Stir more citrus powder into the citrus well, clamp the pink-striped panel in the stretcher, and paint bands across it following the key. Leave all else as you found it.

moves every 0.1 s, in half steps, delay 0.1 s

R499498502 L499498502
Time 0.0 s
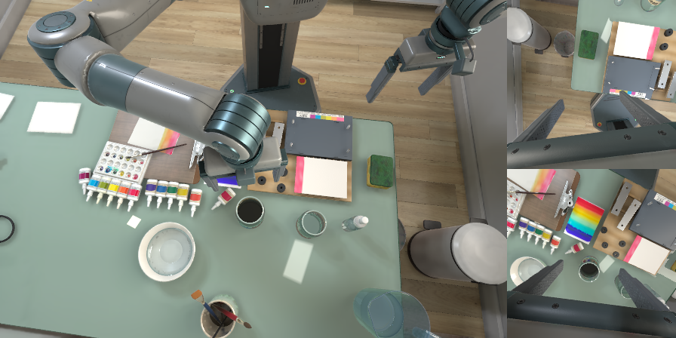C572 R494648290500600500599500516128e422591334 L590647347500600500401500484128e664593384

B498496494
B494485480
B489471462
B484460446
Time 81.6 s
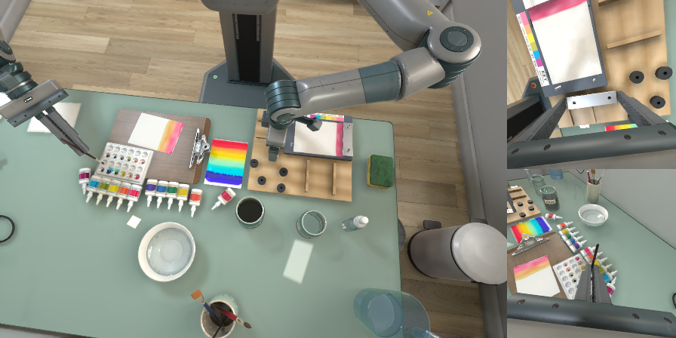C572 R387661314542573447422500438005e325609428 L516689336502599513479513403119e596612347

L502498501500500500488
hold
hold
hold
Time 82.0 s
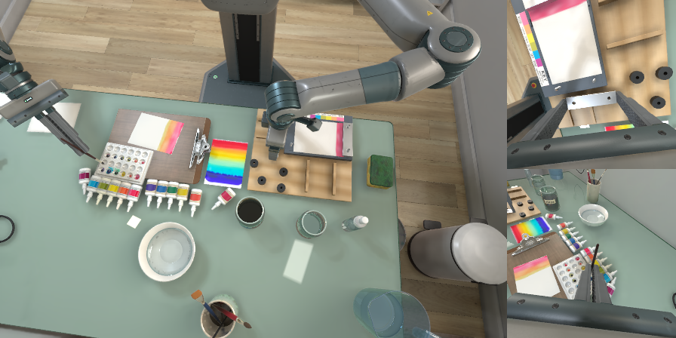C572 R387661314542573447422500438005e325609428 L516689336503599513479513403111e596612347

L502490501
L502476501500500500495
L506454502
L516432506496498502500
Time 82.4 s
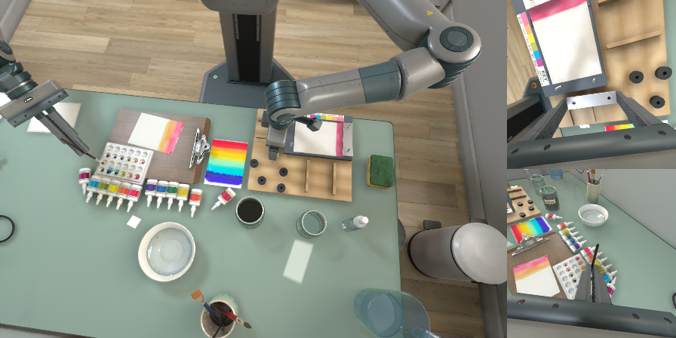C572 R387661314542573447422500438005e325609428 L516688335503599513479513403112e596611347

L534432512490494502500
L559452520482488503500
L569480526479486503500e580486550
L563500524482488503500e573496547
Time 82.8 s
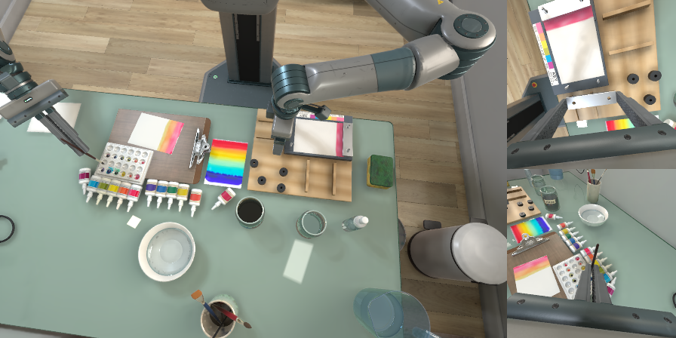C572 R387661314542573447422500438005e325609428 L520679337501600509482509402112e601607350

L544508516487492503500
L524508509
hold
hold
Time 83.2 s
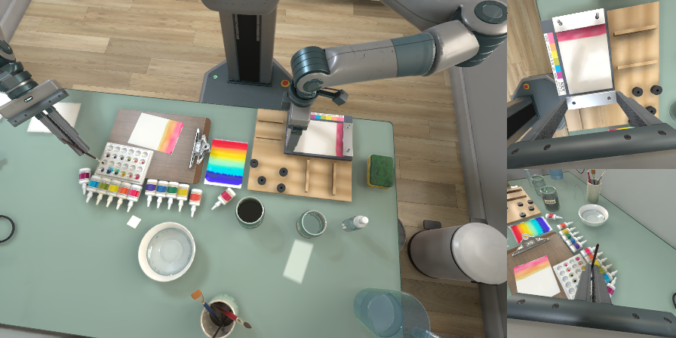C572 R387661314542573446422500438005e325609428 L528680339500600501487501401112e611607357

hold
hold
hold
L502498501
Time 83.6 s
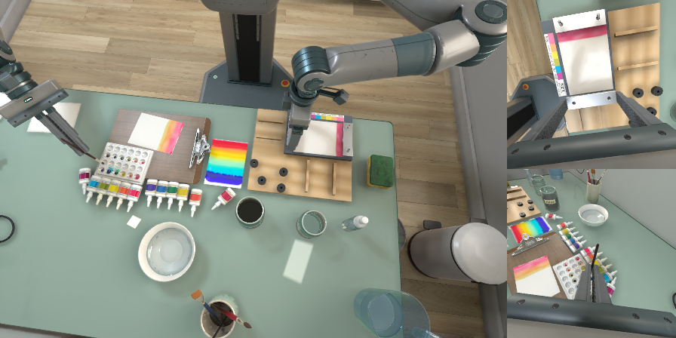C572 R387661314542573447422500438005e325609428 L528680340500600500487500401112e611607357

hold
L504498501
hold
hold
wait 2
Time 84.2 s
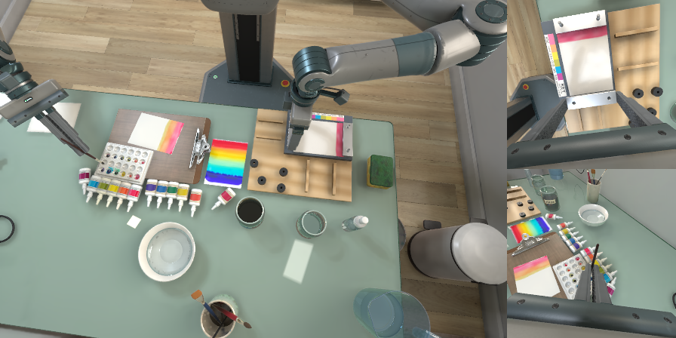C572 R387661314542573447422500438005e325609428 L528680339500600500487500401112e611607357

L499500502
L499502502
L499504502
hold
L502504501
L502506501
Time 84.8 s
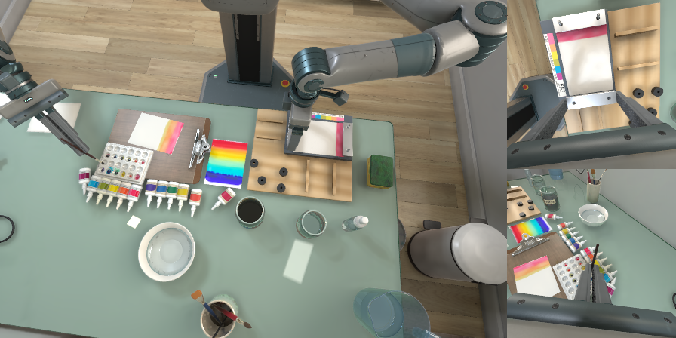C572 R387661314542573447422500438005e325609428 L528681339500600500487500401112e611607357

L502510501
L502512501
L500512503
L500512503
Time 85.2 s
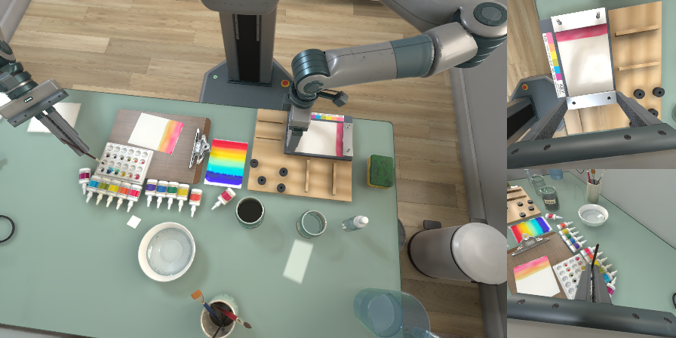C572 R387661314542573447422500438005e325609428 L528682339500600500487500401112e611608357

L500512503
L502514501
L502514501
L502514501
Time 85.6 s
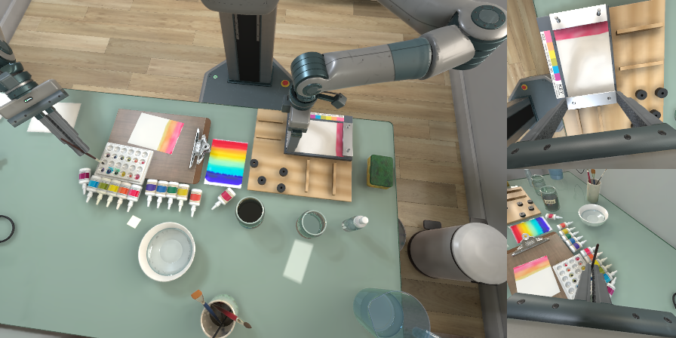C572 R387661314542573447422500438005e325609428 L528685339500600500487500401112e611609357

L502514501
L502514501
L502510501
hold
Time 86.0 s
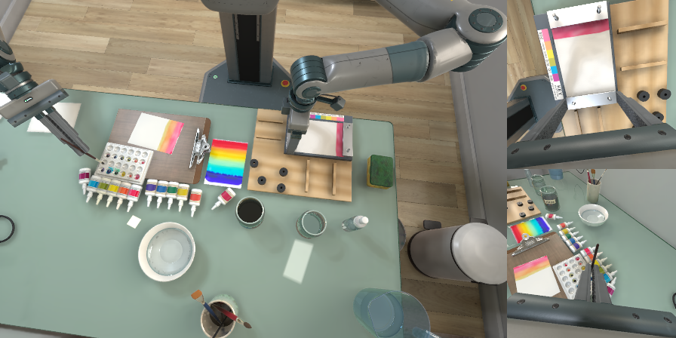C572 R387661314542573447422500438005e325609428 L528687339500600500487500401112e611610356

L502498501
hold
hold
hold
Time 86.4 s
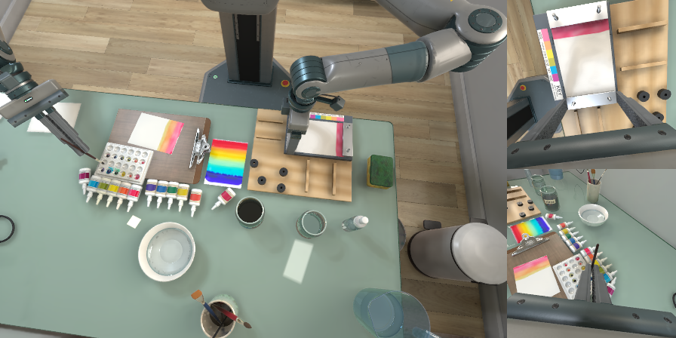C572 R387661314542573447422500438005e325609428 L528687339500600500487500401112e611611356

hold
hold
L502498501500500500510
L502498501498500499509
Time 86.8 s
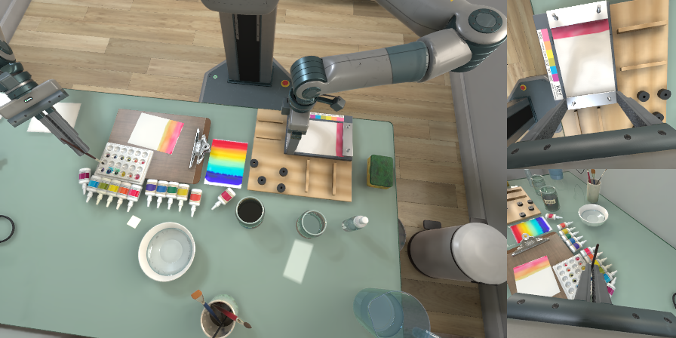C572 R387661314542573447422500438005e325609428 L528687339500600500487500401112e611611356

hold
hold
L500494503
L500478503
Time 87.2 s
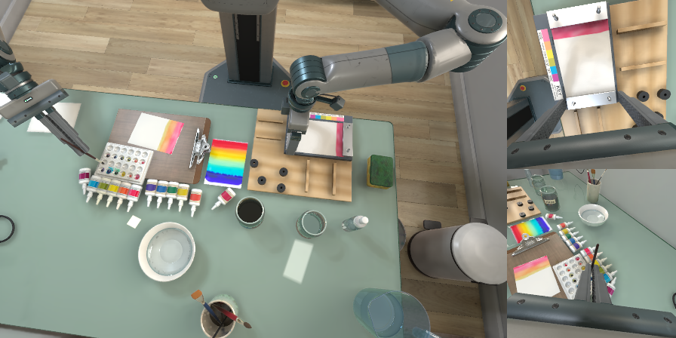C572 R387661314542573447422500438005e325609428 L528687339500600500487500401121e611610356

L500460497500492500500
L496450476500464500500
L490452453499430502500
L483466429499398502500e471480481
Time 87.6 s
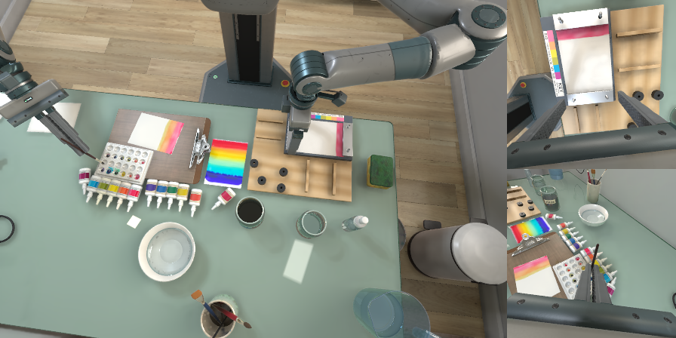C572 R387661314542573446422500438005e325609428 L528682338500600500495500400121e611608356

L480482414500378500460e459484474
L478492407500368500460
L478498401500364500460
L478498407499368502467
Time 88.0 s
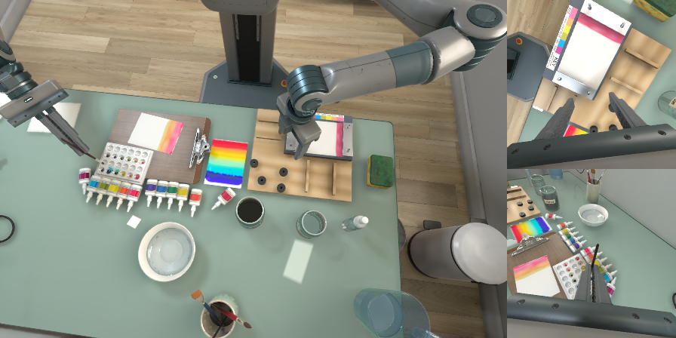C572 R387661314542573447422500438005e325609428 L525679325500600500554500416078e606606353

L480500414497378500500
L485498430497400500500
L489498447497426500500
L494498469497454500500
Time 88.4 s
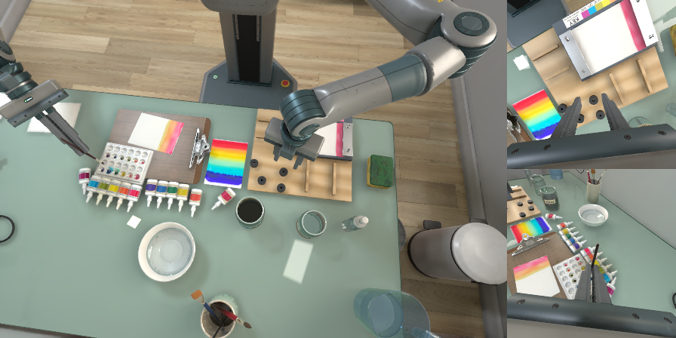C572 R387661314542573447422500438005e325609428 L521679311500600500594500466047e598606348

hold
hold
hold
hold
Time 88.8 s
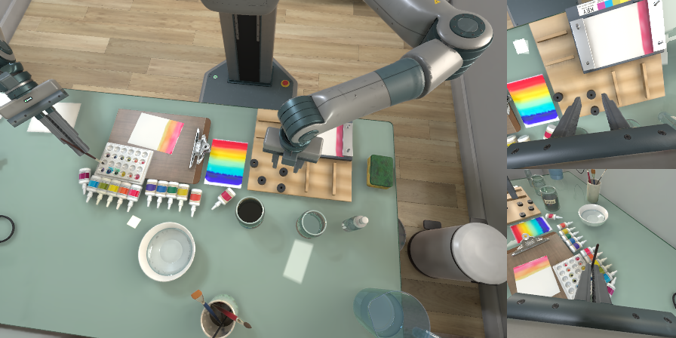C572 R387661314542573446422500438005e325609428 L521679309500600499597500476047e597606348

hold
L502516501500500500486
L502532501
L502546501
